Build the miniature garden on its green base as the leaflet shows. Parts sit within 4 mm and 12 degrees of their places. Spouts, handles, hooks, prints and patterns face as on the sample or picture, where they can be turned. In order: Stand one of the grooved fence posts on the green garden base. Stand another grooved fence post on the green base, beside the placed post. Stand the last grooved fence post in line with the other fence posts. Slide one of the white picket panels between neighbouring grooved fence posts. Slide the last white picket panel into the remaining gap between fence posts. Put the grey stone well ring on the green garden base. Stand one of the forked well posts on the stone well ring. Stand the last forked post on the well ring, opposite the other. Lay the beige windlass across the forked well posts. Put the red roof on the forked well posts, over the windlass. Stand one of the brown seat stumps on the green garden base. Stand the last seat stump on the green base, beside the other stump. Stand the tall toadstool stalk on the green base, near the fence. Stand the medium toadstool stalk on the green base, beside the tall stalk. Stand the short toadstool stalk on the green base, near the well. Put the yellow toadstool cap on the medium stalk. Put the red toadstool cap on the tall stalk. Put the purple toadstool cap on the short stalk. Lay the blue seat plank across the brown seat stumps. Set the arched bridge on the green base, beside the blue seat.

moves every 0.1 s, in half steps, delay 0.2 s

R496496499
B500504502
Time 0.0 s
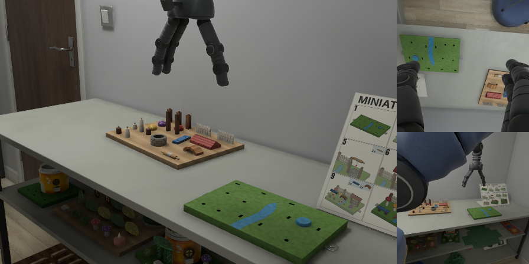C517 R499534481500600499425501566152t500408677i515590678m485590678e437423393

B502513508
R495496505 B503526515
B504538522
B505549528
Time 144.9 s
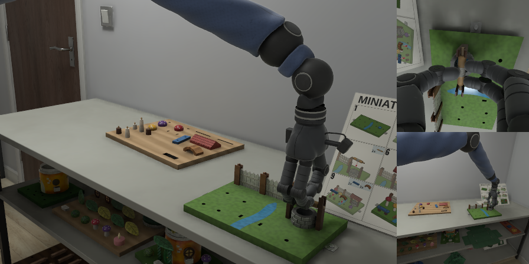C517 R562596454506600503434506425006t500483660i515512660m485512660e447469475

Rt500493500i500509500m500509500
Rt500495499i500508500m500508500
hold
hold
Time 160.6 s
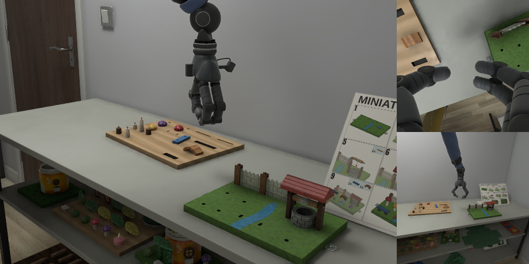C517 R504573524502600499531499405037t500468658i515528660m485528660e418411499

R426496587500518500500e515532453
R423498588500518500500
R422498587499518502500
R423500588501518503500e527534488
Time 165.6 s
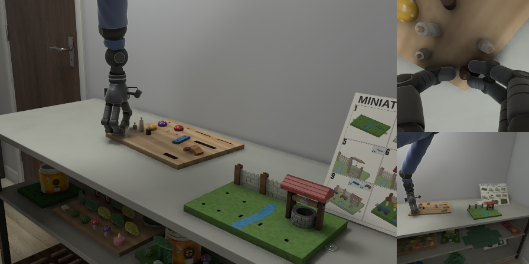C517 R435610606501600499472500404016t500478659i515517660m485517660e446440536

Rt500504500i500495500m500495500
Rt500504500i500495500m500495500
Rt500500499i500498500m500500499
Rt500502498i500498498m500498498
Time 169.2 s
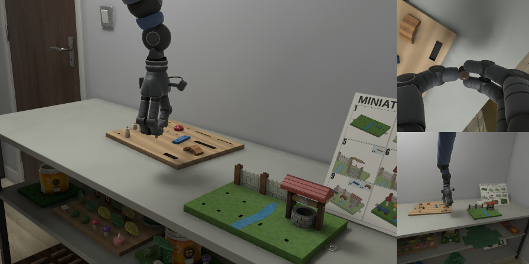C517 R478586529500600500466500406005t500483658i515510660m485511660e419425472

R554500404
R552502403498502499500
R550504402
R552506403499502497500
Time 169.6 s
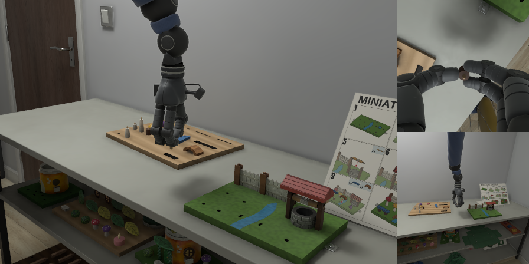C517 R490587508499600500465500406005t500483658i515510660m485511660e417425468

R551508405501502498500
R550512407500502500500t500505498
R544516417498502499500
R537520429
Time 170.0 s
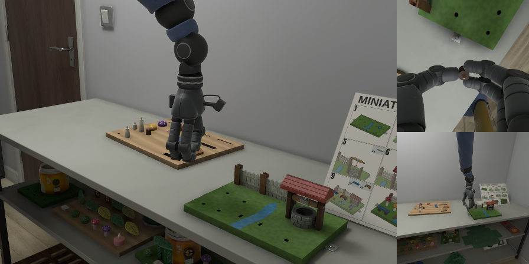C517 R502590488499600501464500407005t500484658i515510660m485511660e419429466

R527522448m500494497
R518522464t500504499m500495497
R509518480498502499500
R502514492
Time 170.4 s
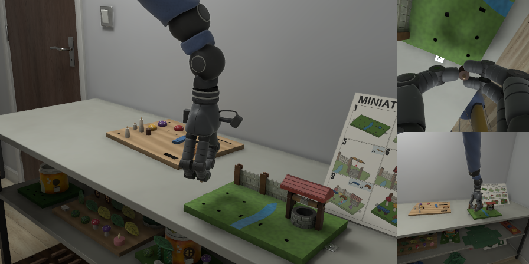C517 R508595476499600500463500407005t500483658i515510660m485511660e422434465

R499506497
hold
hold
R497496501501500498500
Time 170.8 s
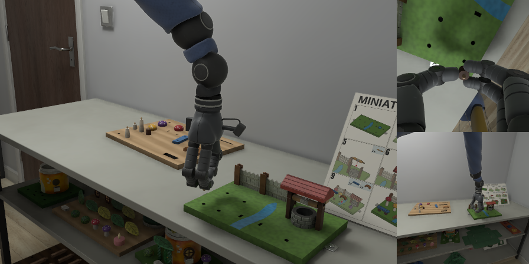C517 R509598474499600500463499407005t500483658i515510660m485511660e424436464

hold
R498500499
R498508499
R497518498
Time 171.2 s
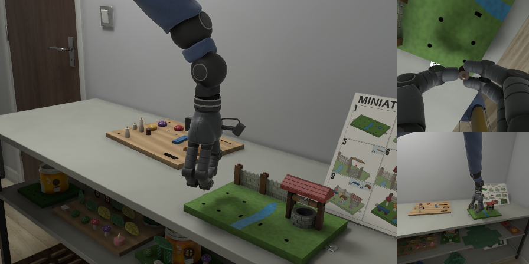C517 R509598474500600500463500407005t500483659i515510660m485511660e423436464

R497526498
R497526498
R498520499
R498512499
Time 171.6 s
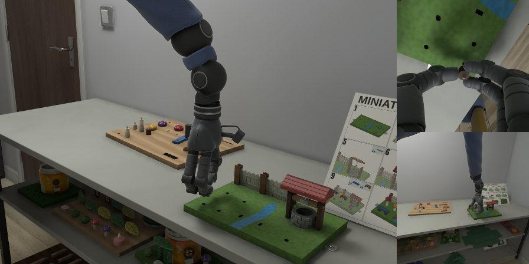C517 R509603474499600500463500407005t500483659i515510660m485511660e426440464

R498508499
R497506501
R497506501
R496504500
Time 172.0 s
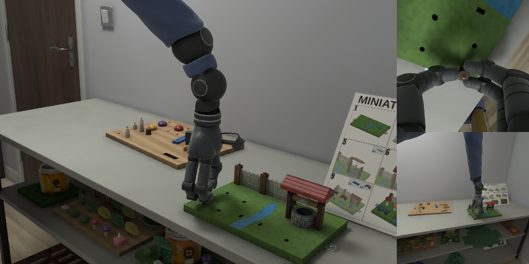C517 R509606474499600500463500407005t500483659i515510660m485511660e427442464

hold
R498500499t500505498
Rm500494497
Rt500506497i500495497m500493496
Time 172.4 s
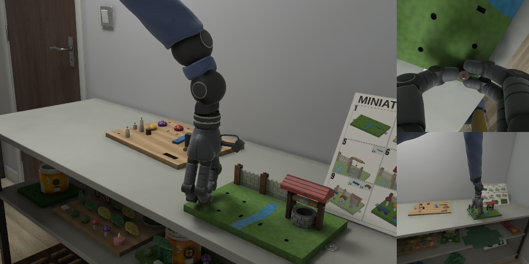C517 R509607474500600500463500407005t500483658i515510660m485511660e427442463

R497500501t500509495i500492496m500491495
Rt500512494i500490495m500489494
R497502501
R497506501m500488494
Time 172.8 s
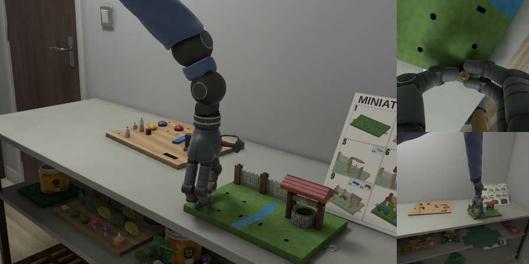C517 R509607474499600500463500407004t500484658i515510659m485511660e427442463

R497508501
R497508501
R499508502
R499508502
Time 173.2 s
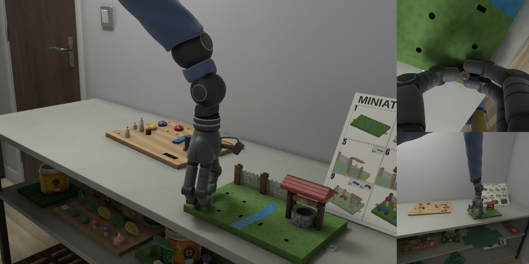C517 R509609474499600500463500407004t500484658i515510660m485511660e428443463

R497508501
hold
hold
R497502501
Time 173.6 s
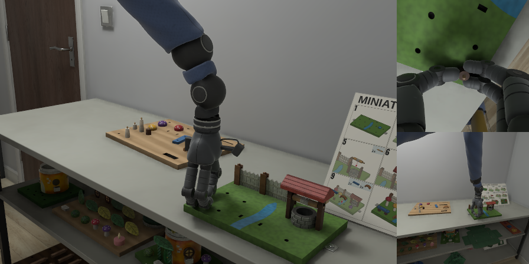C517 R509609474500600500463500407003t500484658i515510659m485511660e428444463

R497498501t500509496i500492496m500491495
Rt500503499i500497499m500497499
R497496501t500499500i500501500m500501500
Rt500498500i500502500m500502500
Rt500497500i500503500m500503500
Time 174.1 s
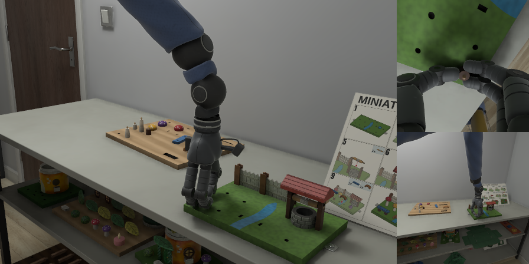C517 R509609474499600500463500407005t500483658i515510660m485511660e428443464

Rt500496500i500504500m500504500
Rt500489500i500514500m500514500
Rt500492500i500516500m500514500
Rt500496500i500512500m500509500
Ri500503500m500502500
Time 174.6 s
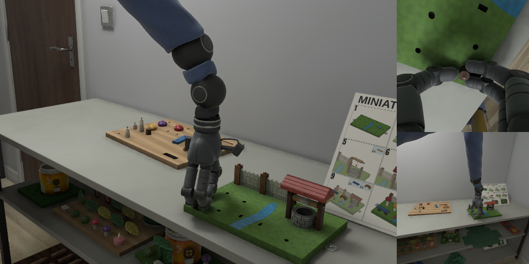C517 R509609474499600500463500407021t500476658i515519659m485520660e428443463

hold
hold
Ri500499501
hold
hold
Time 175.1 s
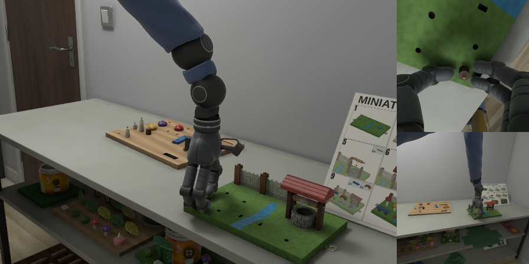C517 R509609474500600500463500407028t500474658i515525660m485525660e428443463

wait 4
R497480505t500498501i500502500m500502501
R494464510
R488450525500504500500m500502500
R479446546500508500500t500499500
R473448569500510500500
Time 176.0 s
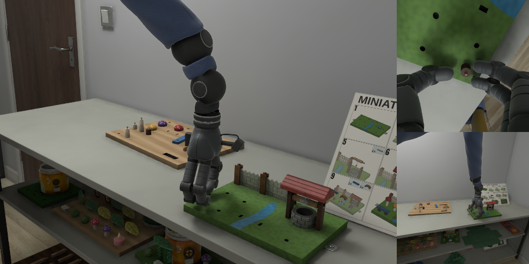C517 R509604476500600500462500407031t500473659i515526660m485526661e425439464

R466456589500510500500
R463466599500512500500
R459474601500514500500
R460480604500514500500
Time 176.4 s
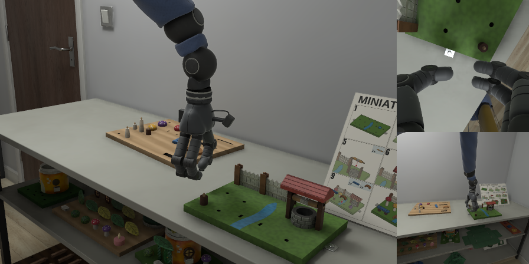C517 R503594492500600500455500410032t500472659i515527660m485527660e422432466

R460484604502514501500
R460488604502514501500
R458492603500514500500
R457494605500514500500
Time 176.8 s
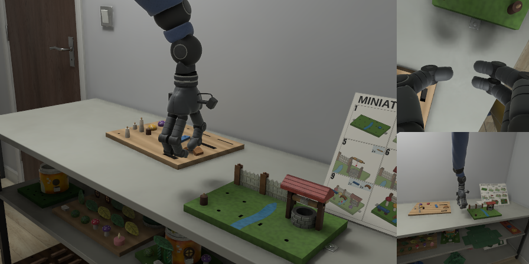C517 R494591515501600499446500416032t500472659i515527660m485527660e423432469

R457494605502514501500
R460496604502514501500
R460498604502512501500
R460498604500514500500
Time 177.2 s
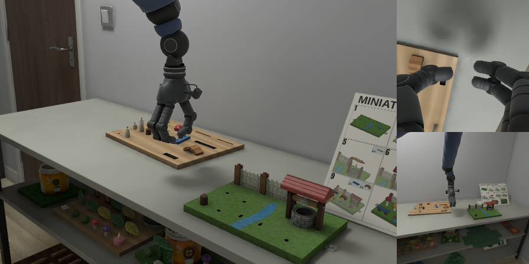C517 R486590537501600499437500422032t500472659i515527660m485527660e428436473

R458498603500514500500
R457500605502514501500
R458500603502514501500
R461502598500512500500
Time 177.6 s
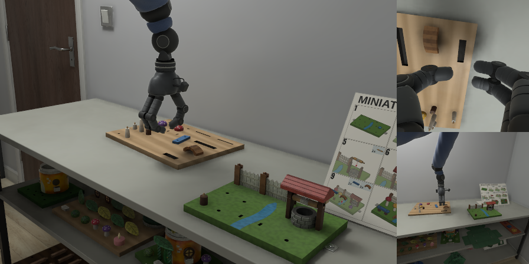C517 R478591560501600499430500429032t500472659i515527660m485527660e437442482

R464504592500512500500e542542551
R465504588502512501500e538538551
R466506584503512499500
R467508583503510499500
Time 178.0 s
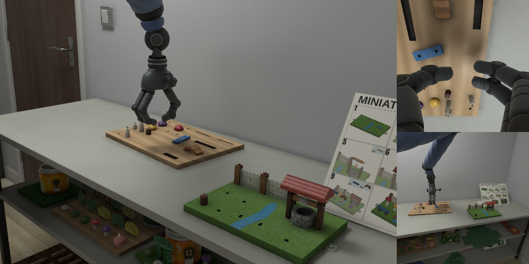C517 R470592581501600498423500436032t500472659i515527660m485527660e445449494

R468512578502510501500
R472512567500508500500
R479516550501506498500
R486516533503504499500
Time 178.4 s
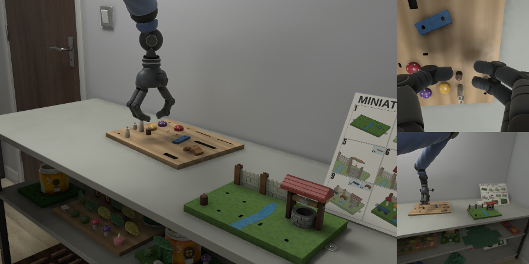C517 R464595599501600498418500442032t500472659i515527660m485527660e449449511

R493514517
R497508505502502501500
R496502503
hold
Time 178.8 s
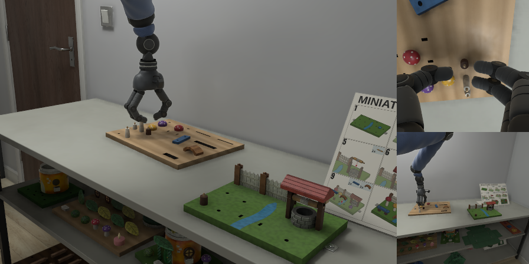C517 R461599606501600498417500445032t500472659i515527660m485527660e451450517

hold
hold
R499506497
R499518497
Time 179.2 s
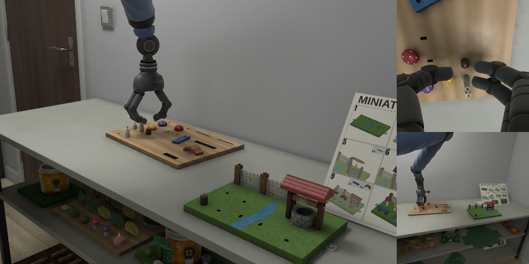C517 R461599606501600499416500445032t500472659i515527660m485527660e451450517

R499528497
R497532496
R497528496501500498500
R497522498
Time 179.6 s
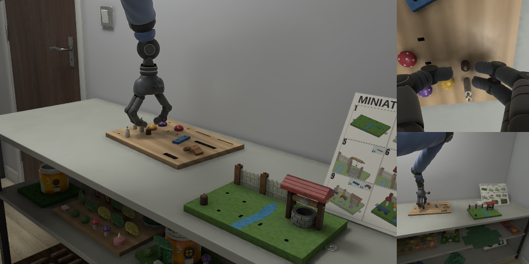C517 R462604606501600499417500445032t500472659i515527660m485527660e452453519

R496512500
R497506501
R498502499
hold
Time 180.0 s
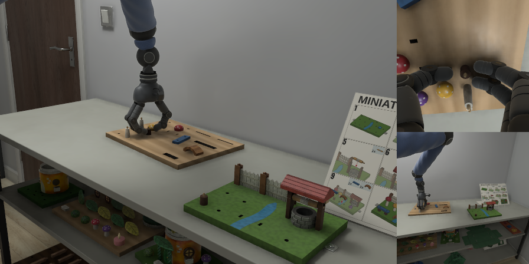C517 R461609606502600499417501445032t500472659i515527660m485527660e453455520

Rt500505500i500495500m500496500
Rm500495500
Rt500505500i500495500m500495500
Rt500503500i500495500m500495500
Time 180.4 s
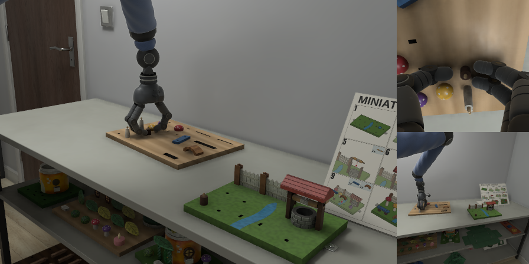C517 R461609605502600499417501445028t500474659i515525660m485525660e453455520

Rt500502500i500495500m500495500
Rt500502500i500495500m500495500
Rt500503500i500495500m500495500
Rt500504500i500495500m500495500
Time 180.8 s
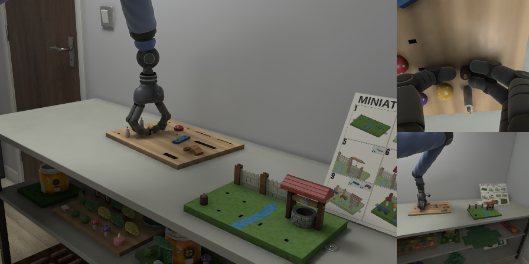C517 R461609606502600499417501445018t500478659i515519660m485519660e453455520

Rt500504500i500495500m500495500
Rt500504500i500495500m500495500
Rt500504500i500495500m500495500
Rt500500499i500499499m500499499
